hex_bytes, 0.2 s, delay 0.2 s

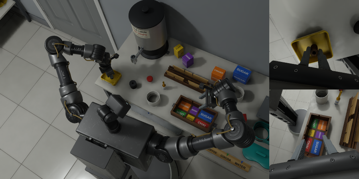R 78 1621 731, -53 85 5, 9 0 100, 50. L -458 1749 1023, 0 100 0, 43 0 -90, 23. Base. Camera 2540, -15 88 45, 99 17 0

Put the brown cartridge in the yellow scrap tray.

8008008008008008008AA800800800800800800A89800800800
